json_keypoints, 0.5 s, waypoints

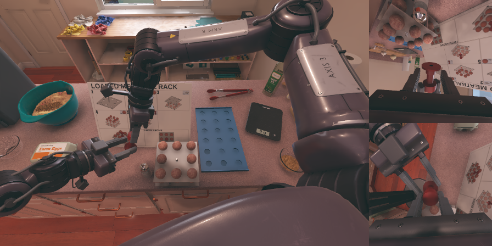R 458 7 241, -17 41 -90, 97 -7 -22, 32. L 447 35 212, 33 -83 -45, 93 37 0, 45. Base. Head -23 53. Camera 125 -29 691, 55 -24 -80, -40 -92 0
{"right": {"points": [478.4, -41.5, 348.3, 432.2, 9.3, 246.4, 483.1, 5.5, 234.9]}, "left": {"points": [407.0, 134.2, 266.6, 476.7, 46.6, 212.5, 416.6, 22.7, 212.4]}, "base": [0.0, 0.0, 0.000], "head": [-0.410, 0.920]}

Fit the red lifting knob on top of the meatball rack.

{"right": {"points": [473.1, -44.9, 346.2, 442.3, 1.6, 239.5, 461.9, 1.3, 235.6]}, "left": {"points": [365.3, 167.2, 277.1, 434.6, 81.4, 219.7, 374.5, 57.4, 219.6]}}
